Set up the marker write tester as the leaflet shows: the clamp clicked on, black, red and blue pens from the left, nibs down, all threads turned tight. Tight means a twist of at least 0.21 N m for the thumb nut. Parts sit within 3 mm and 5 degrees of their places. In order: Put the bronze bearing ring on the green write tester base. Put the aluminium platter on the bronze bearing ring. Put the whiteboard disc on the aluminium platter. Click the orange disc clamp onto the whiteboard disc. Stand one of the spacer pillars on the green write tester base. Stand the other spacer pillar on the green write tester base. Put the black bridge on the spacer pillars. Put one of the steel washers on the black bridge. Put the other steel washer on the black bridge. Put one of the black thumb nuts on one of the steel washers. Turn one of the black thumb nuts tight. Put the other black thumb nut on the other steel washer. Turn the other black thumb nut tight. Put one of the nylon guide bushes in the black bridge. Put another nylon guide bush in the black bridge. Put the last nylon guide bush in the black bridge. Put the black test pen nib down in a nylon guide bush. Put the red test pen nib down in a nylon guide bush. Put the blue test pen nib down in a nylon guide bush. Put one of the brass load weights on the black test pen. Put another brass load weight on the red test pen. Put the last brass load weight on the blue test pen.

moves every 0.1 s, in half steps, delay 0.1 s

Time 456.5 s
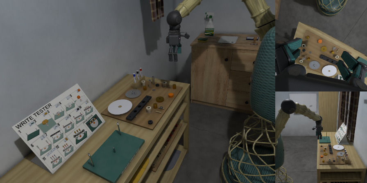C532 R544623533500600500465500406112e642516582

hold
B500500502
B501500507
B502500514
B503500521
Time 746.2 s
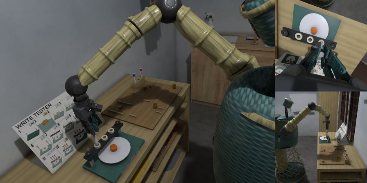C532 R429649414501600499449500414012e526538458

R500510500
R500510500
R500508500
hold
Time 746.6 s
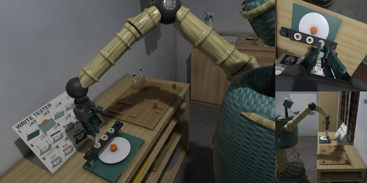C532 R429651414501600500448500414012e526538458

hold
R501500498
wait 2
R500508500
R500518500
R500530500
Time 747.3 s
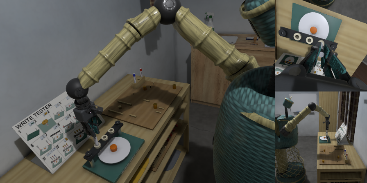C532 R429652414501600500448500414012e525539458

R500538500
R501536498e484518504
R501528498e488516505
R502516501e494508500
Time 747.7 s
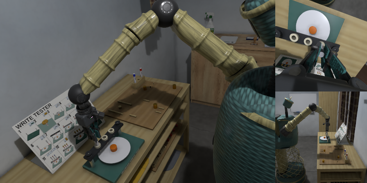C532 R429659413501600499449500414012e523542458

R502508501
hold
R500502500
hold
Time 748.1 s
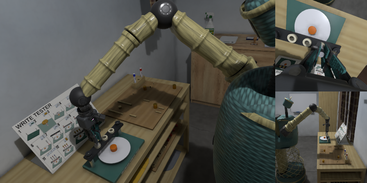C532 R429661413501600499449500414012e522542458

hold
R500500500501500498519
hold
hold
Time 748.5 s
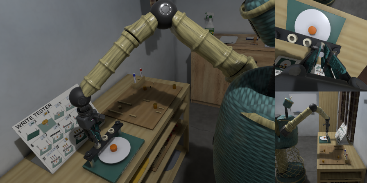C532 R429661414502600500449501414024e522543458

hold
hold
R500492500
R500480500
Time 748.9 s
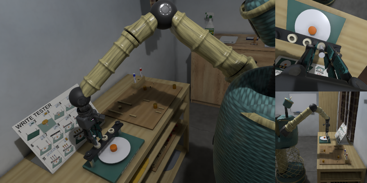C532 R429661414502600500449501414031e522543458

R500460500
R503448505
R512446534
R522454568e545480551
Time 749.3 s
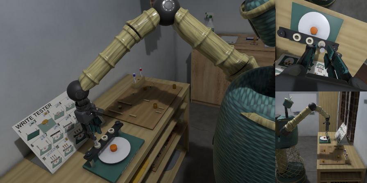C532 R430652415502600500448501414031e525539458

R527468594e549486567
R530480605e551490567
R530486605500500500500e549494565
R531492603e550496563
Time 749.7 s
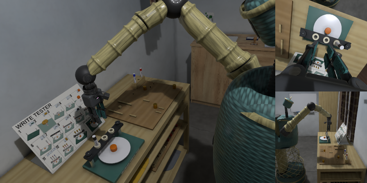C532 R436646435502600499448500414031e535536470

R532494606e548500560
R532498608e549502558
R532498606e547504556
R532498606502500501500e548506554
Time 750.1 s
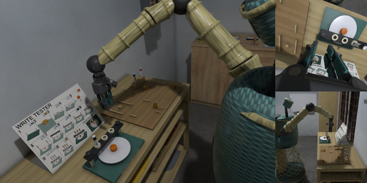C532 R442645458501600499449500414031e545536484

R532500608e546510551
R532502608e545512551
R532502606e545514549
R532502606e544516547
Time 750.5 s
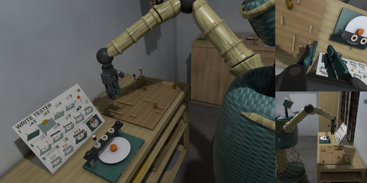C532 R449645481501600499449500414031e556538496

R530502605e542518544
R532504608e542518544
R532506606e541520542
R532506606e539522539
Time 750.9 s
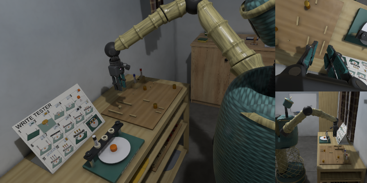C532 R457646508501600499449500414031e568543509

R532506606502500501500e536522536
R532506606e535524534
R532506606e533526533
R530506605e531528533
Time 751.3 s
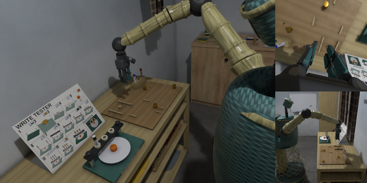C532 R463648528501600499449500414031e574547515

R532506606e527528532
R533508604e525528529
R533508604e522530526
R531508603e519530524
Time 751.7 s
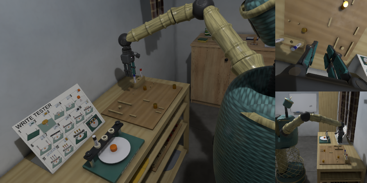C532 R470649551501600499449500414031e580554523

R532508606e514532524
R532508606502500501500e510532523
R531510601e507534520
R528508598e504534518
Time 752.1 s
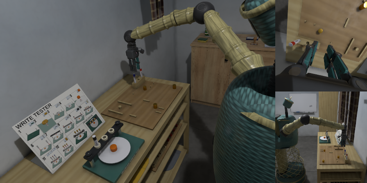C532 R477651574500600499449499414031e583561528

R527510588e500534516
R523508576
R519508561
R514506547
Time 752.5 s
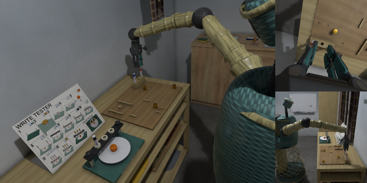C532 R482653593500600499449499414031e583569532

R510508534
R506506524
R505504514
R502504507
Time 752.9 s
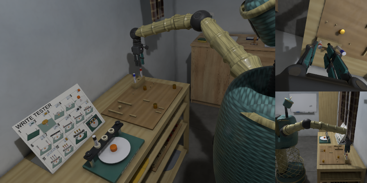C532 R484655600500600499449500414031e581573533

hold
hold
hold
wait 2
R499498498
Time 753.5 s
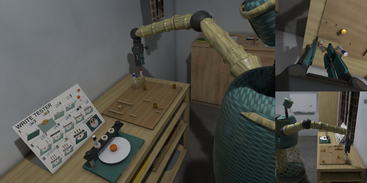C532 R485656601500600500449500414031e581573534

R499498496
hold
hold
R499498498
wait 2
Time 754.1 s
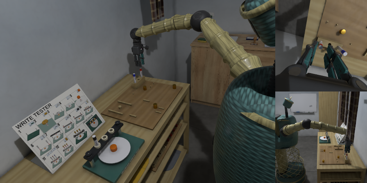C532 R484655600500600500449500414031e581573533

R500504500
R500514500
R500528500
R500538500
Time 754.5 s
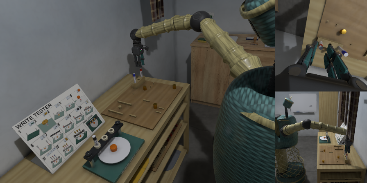C532 R484659601500600500449500414031e580574534

R500540500e502522509
R500538500
R500530500
R501520498
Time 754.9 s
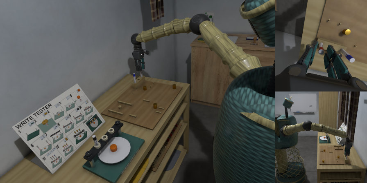C532 R484666601500600500449500414031e580578535

R501512498
R501506498
hold
hold
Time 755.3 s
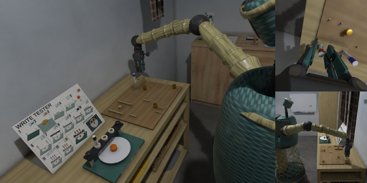C532 R484669601500600500449500414031e580579535

hold
R500498500500500500469
hold
hold
hold
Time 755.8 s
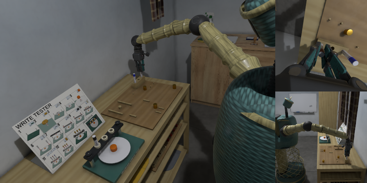C532 R484669601500600500449500414012e580579535

R499494498
R501486498
R501470498
R501454498
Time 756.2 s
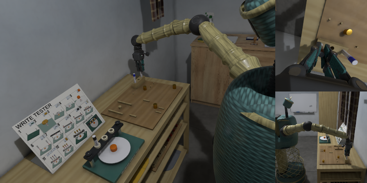C532 R484667601500600500449500414012e580578535

R499442496
R500434494
R501436473e521468491
R501444434
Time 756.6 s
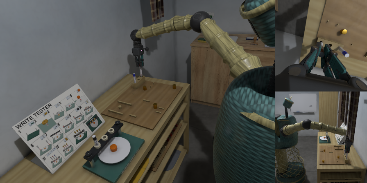C532 R485657601500600500449500414012e581573534

R498458404500500500500
R493466393
R488474389e525456482
R483480390e519462482
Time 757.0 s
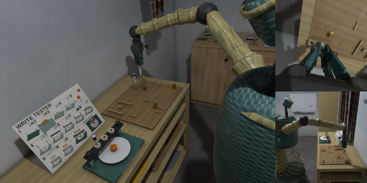C532 R484647583500600501449501414012e589562530

R481484392e509464480
R478484389e500464477
R476484388e494466476
R473484392e488466474
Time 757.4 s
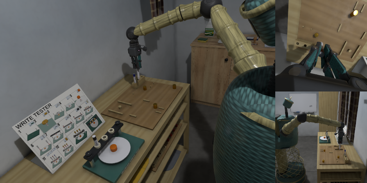C532 R480643559500600501449500414012e591553526

R472488393e482468473
R469488390e477468469
R467488390e473470468
R466488392e471472468
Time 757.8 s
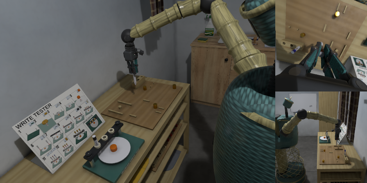C532 R474640533500600500449500414012e586544517

R466488392e467472467
R466490394e464474466
R464490393e460476463
R462492393e459478460
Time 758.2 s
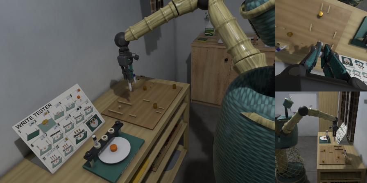C532 R467638510500600500449500414012e578538509

R463492395e457478460
R464492393e455480457
R463494395e454482455
R461494395e450484454
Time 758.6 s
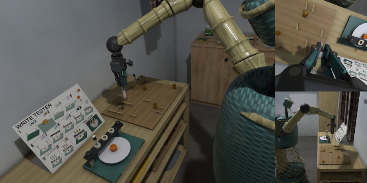C532 R460636490500600500449500414012e571534502

R460494394e449486451
R460496394e449488449
R461498397e450492448
R461500395e448492445
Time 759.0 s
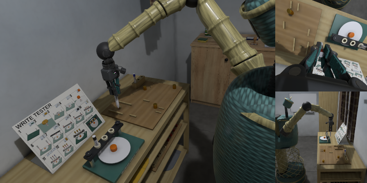C532 R450635464500600500448500414012e556531487

R461502397e448496445
R462502399e450498446
R467504406e454500449
R470508416e458502454
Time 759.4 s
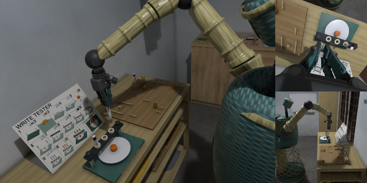C532 R442636442500600501449501414012e545530475

R475510429
R479512445
R486514459
R493516471
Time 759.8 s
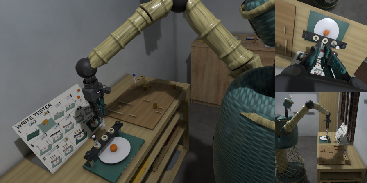C532 R437638428500600500449501414012e538531467

R496514482
R498508493
R499504498
hold
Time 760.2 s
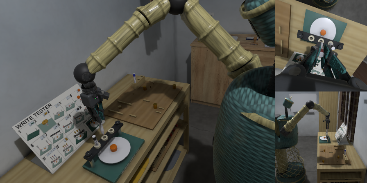C532 R436641425500600500448500414012e537531465

hold
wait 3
R501500502
hold
hold
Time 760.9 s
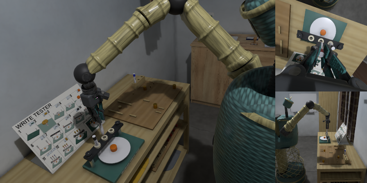C532 R436641425500600500449500414012e537531466

hold
hold
R500504500499500498500
R500508500
R498512499
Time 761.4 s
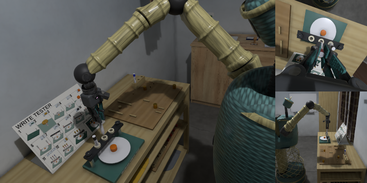C532 R436642425501600500449500414012e536532466

R499510498
R501510498
R500510500
R500510500
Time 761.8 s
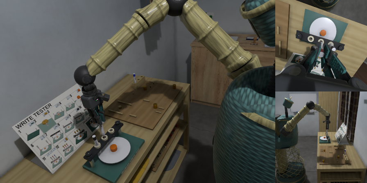C532 R436644425501600500449500414012e535533466

R500510500
R502510501e494508507
R500510500
R500510500
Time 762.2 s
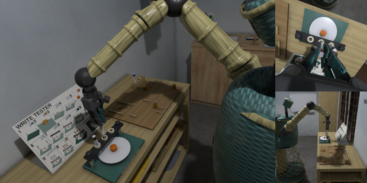C532 R436646425501600500448500414012e534534466

R501510498
R501510498
R500510500
R500510500
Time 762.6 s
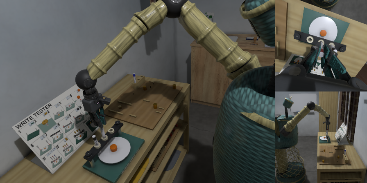C532 R436649425501600500449500414012e533535466

R500510500
R500510500
R500508500
hold
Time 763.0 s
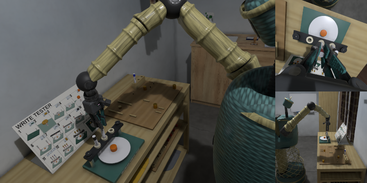C532 R436651425501600500449500414012e533535466

R501502498
hold
R500500500
R500500500
R500506500
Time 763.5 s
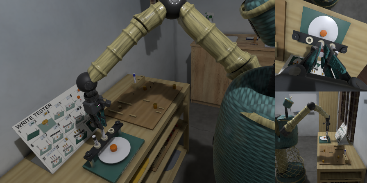C532 R436651425501600500449500414012e532536466

R500516500
R500530500
R500538500
R500536500e486518505
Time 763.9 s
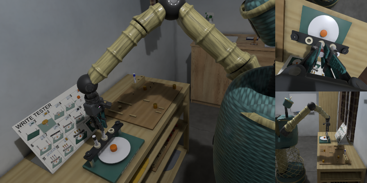C532 R436656425501600499449500414012e530538466

R500526500500500500500
R500516500
R500508500
hold
